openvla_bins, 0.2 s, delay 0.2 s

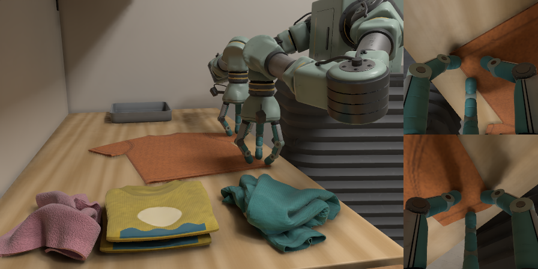R 109 -11 1158, 0 97 25, 93 -9 35, 31, tips 0 -24 147, 21 12 146, -20 12 146. L 138 53 905, 0 97 24, -93 9 -35, 32, tips 0 24 146, 21 -12 147, -21 -12 147. Base. Camera 289, 0 -97 -24

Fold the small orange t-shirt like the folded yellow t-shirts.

128 128 128 128 128 128 57 128 128 128 128 128 128 128 128 128 128 130 128 128 128 128 58 128 128 128 128 128 128 128 128 128 128 128 128
